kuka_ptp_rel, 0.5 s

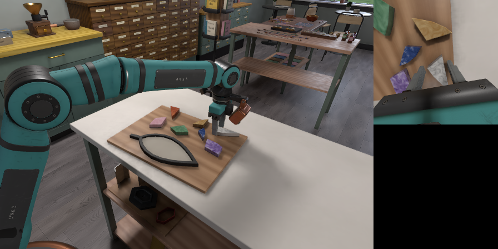R joints 16 21 79 0 79 64, 838 -221 896, 0 0 -100, 98 18 0, 54. Camera 168 -626 1427, 63 54 -56, 66 -75 2

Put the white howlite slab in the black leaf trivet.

GRIP(35.5)
